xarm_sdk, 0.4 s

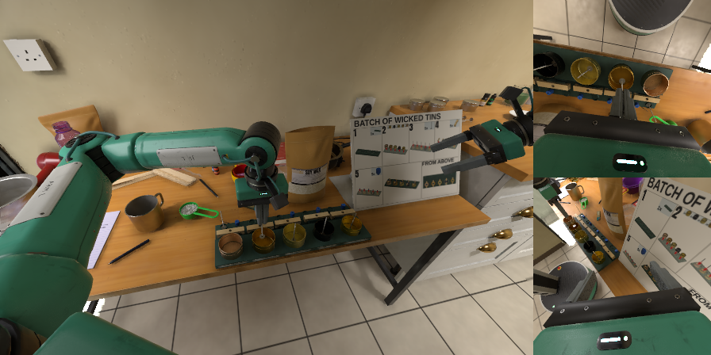R 697 -265 233, 3 77 -64, 100 -4 0, 100. L 456 141 119, 0 0 -100, -49 87 1, 1. Base. Head 18 38. Camera 137 25 517, 75 24 -62, 31 -95 0
right.set_servo_cartesian([697.1, -264.9, 232.6, -179.6, -50.3, 87.2])
right.set_gripper_position(773)
left.set_servo_cartesian([456.3, 141.5, 118.8, 179.7, -0.1, -150.4])
left.set_gripper_position(8)
base.move(0.0, 0.0, 0.0)
head.move(17.9, 37.9)

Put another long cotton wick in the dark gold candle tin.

right.set_servo_cartesian([697.0, -264.3, 232.9, -179.6, -50.3, 87.3])
left.set_servo_cartesian([453.8, 139.6, 98.3, 180.1, -0.2, -150.4])
left.set_gripper_position(0)
head.move(17.8, 38.0)
